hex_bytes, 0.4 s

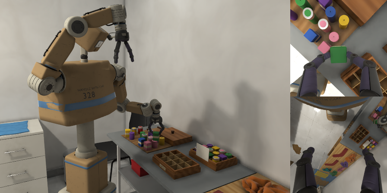R -104 72 1244, 12 99 -7, 50 0 87, 126, tips 0 -74 146, 0 74 147. L 90 626 1683, 5 96 27, 98 1 -21, 38, tips 0 27 145, 0 -27 146. Base. Camera 781, 0 21 98, 100 -1 0

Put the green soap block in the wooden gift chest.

8008008008008008000008008008008008008005DEB5576D6EF813B91D12800800800800800800800800800
